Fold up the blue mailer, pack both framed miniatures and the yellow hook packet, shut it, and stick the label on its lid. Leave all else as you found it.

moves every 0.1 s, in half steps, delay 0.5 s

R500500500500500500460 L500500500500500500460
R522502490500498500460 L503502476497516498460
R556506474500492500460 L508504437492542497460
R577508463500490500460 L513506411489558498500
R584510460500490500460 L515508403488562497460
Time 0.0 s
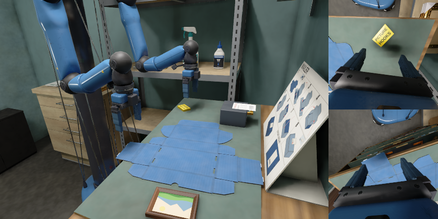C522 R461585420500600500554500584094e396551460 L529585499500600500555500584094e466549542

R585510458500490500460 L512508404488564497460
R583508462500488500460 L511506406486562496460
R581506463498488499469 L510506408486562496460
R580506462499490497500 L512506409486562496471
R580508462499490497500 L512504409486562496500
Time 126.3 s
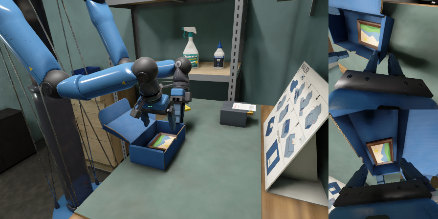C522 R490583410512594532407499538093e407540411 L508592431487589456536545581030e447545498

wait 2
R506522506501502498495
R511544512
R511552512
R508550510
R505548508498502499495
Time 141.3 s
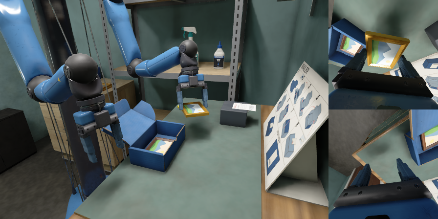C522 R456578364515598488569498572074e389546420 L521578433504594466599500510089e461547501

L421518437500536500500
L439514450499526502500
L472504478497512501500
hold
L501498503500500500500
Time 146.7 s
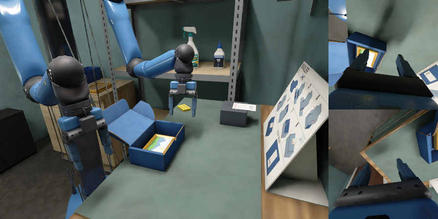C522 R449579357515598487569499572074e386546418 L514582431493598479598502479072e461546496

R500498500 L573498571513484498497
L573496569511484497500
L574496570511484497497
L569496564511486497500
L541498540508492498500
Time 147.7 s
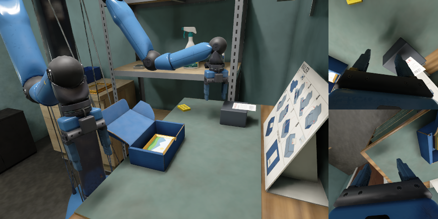C522 R449579357514598486569500572074e387546418 L554581468499600499600501508069e482538500

hold
hold
B500500501
B498495507
B495484519
B492473533
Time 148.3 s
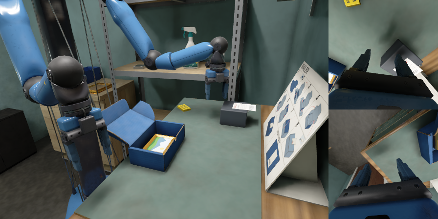C522 R449579357514598486569500572074e387546418 L555581469500600500600500508069e483538500

B490465544
B488458551
B487454556
B487454557
B488456554
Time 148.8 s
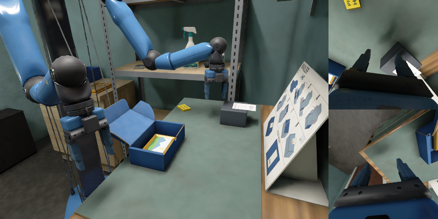C522 R451579358514598487567501574074e386546417 L553582473499600500599501511069e480538501

B490461548
B492469539
B494479527
B496490513
hold
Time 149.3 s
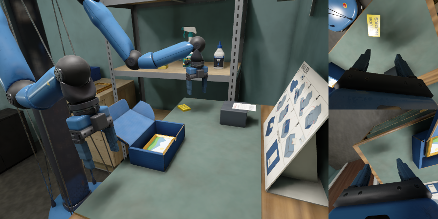C522 R455578359517598490552500586074e381546405 L533581492500600500595500530069e457538506

hold
hold
hold
hold
hold
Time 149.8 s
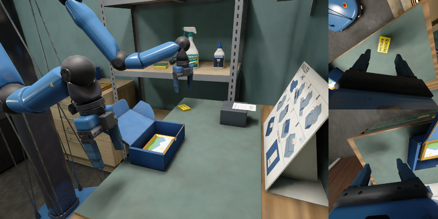C522 R458579360518598492540500591074e379546397 L519581502500600500591500542069e441538507

hold
hold
hold
hold
hold
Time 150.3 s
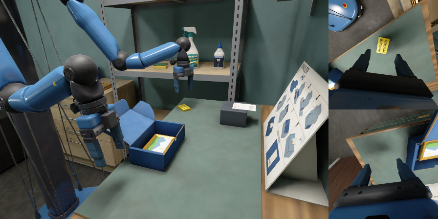C522 R459579361518598492540500591074e379546397 L520581503500600500591500542069e441538507

hold
hold
hold
hold
L501530498
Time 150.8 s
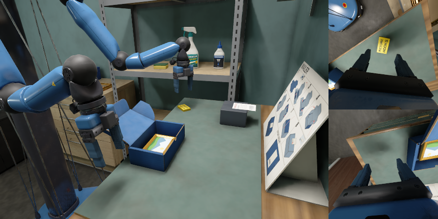C522 R459579361518598492540500591074e379546397 L520581503500600500591500542069e441538507

L502560497500502500500
L500570496
L500568496
L499562497500502500500
L499552497
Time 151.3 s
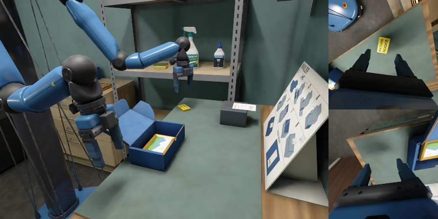C522 R459579361518598492540500591074e379546397 L520581503500600500591500542069e441538507

L498540499
L500530500
L500516500
L500504500
hold
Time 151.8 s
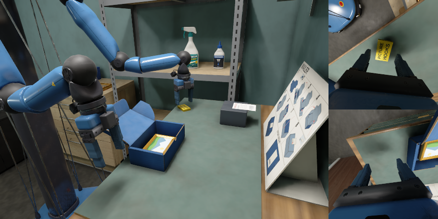C522 R459579361518598492540500591074e379546397 L520599502499600500592501540069e441538507

hold
hold
L500500500500500500495
hold
hold
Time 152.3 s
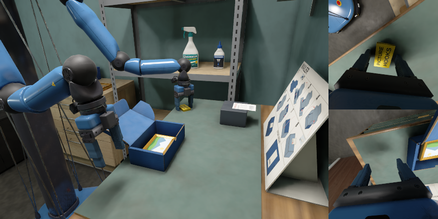C522 R459579361518598492540500591074e379546397 L520606502499600500592501540069e441538507

hold
L498498499501500498495
hold
L499500502500500500495
hold
L500498500500500500495
hold
L500500500500500500495
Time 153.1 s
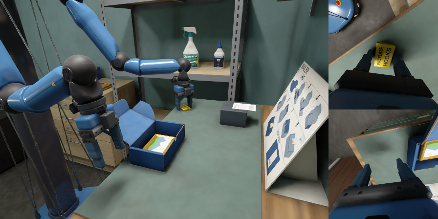C522 R459579361518598492540500591074e379546397 L520606502500600500592500540059e441538506

hold
L500500500500500500495
hold
L500500500500500500495
L500500500500500500504
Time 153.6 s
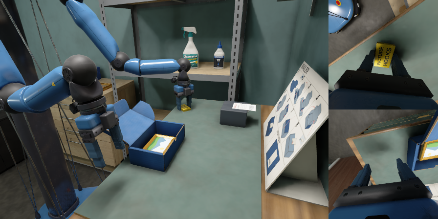C522 R459579361518598492540500591074e379546397 L520606502500600500592500540045e441538506

L498484499500504500500
L498456496500508500500
L491442473500512500500
L480448441500516500500
L473458418499516502500
L470466408499516502500
L470470408500518500500
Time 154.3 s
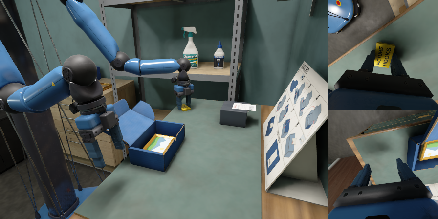C522 R459579361518598492540500591074e379546397 L520604502500600500592500539044e440539506

L470474408500520500500
L470480408499522502500
L471484407499522502500
L469484406500524500500
L467486405500524500500
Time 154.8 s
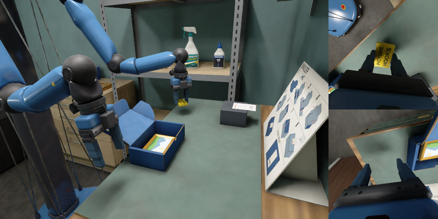C522 R459579361518598492540500591074e379546397 L515591485500600500597500526044e437540501

L469488406497522501500
L469488406497522501500
L470488404500524500500
L469492406500524500500
L469498406498524499500
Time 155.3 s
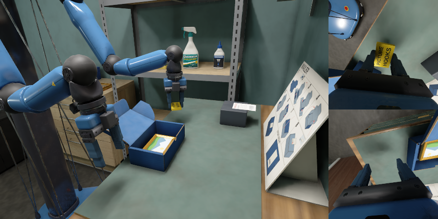C522 R459579361518598492540500591074e379546397 L506586459500600501600500505044e434540491

L467504405498524499500
L469506406499522502500
L469508406499522502500
L477508427498518499500
L488504467
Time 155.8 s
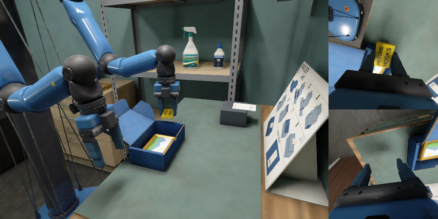C522 R459579361518598492540500591074e379546397 L497583433500600501598500482044e434536479

hold
L501498503
hold
hold
hold
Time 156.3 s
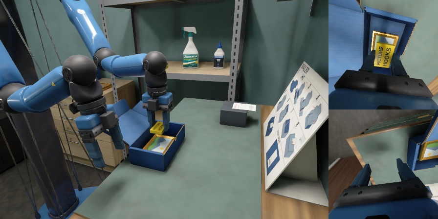C522 R459579361518598492541500591074e379546397 L489585408500600501593500462044e435529466

hold
hold
L499524502
L497546501
L498550499
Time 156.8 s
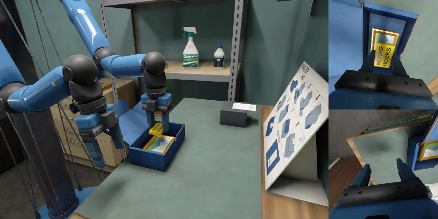C522 R459579361518598492540500591074e379546397 L489585407500600500592500462044e434529466

L501544498500500500500
L500534500
L498522499
hold
L499500502
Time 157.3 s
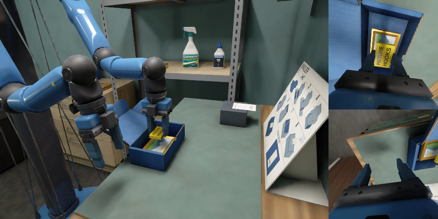C522 R459579361518598492540500591074e379546397 L489591407500600500592500462044e434529465

hold
hold
hold
L500500500500500500514
hold
